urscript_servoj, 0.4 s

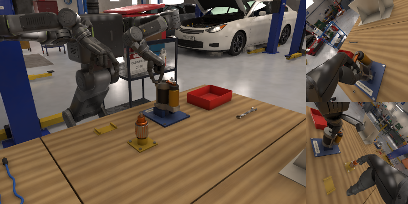R joints 118 74 -105 126 -92 60 -155, 403 -245 1080, -1 0 -100, 86 50 0, 93, tips 15 -7 124, 23 101 125, 6 101 126, -10 40 66, -21 39 60. L joints 100 7 -101 97 70 -104 131, 458 4 998, 1 -1 -100, -72 -69 0, 1, tips 16 -35 124, 16 -57 126, 6 -45 63, -10 -42 56, -22 -42 51. Torso joints 323. Base. Camera 1148 -737 1312, -64 66 -39, 72 69 -2
servoj([2.0656, 1.2859, -1.8403, 2.1922, -1.6058, 1.0497, -2.7139]) # right
rq_move(7) # right
set_thumb([0.015, -0.007, 0.124]) # right
set_index([0.023, 0.101, 0.125]) # right
set_middle([0.006, 0.101, 0.126]) # right
set_ring([-0.010, 0.040, 0.066]) # right
set_little([-0.021, 0.039, 0.060]) # right
servoj([1.7425, 0.1176, -1.7662, 1.6852, 1.2151, -1.8095, 2.2922]) # left
rq_move(252) # left
set_thumb([0.016, -0.035, 0.124]) # left
set_index([0.016, -0.057, 0.126]) # left
set_middle([0.006, -0.045, 0.063]) # left
set_ring([-0.010, -0.042, 0.056]) # left
set_little([-0.022, -0.042, 0.051]) # left
set_torso([0.323])
set_base([0.000, 0.000, 0.0000])

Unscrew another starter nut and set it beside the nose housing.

servoj([2.0751, 1.2849, -1.8320, 2.1918, -1.5962, 1.0592, -2.7140]) # right
set_thumb([0.015, -0.008, 0.124]) # right
set_ring([-0.010, 0.040, 0.067]) # right
servoj([1.7502, -0.0834, -1.8212, 1.1993, 1.6730, -2.0155, 2.9020]) # left
rq_move(255) # left
set_thumb([0.017, -0.047, 0.120]) # left
set_index([0.018, -0.044, 0.121]) # left
set_ring([-0.010, -0.043, 0.056]) # left
set_little([-0.021, -0.041, 0.051]) # left
set_torso([0.319])
set_base([0.000, 0.000, -0.0003])
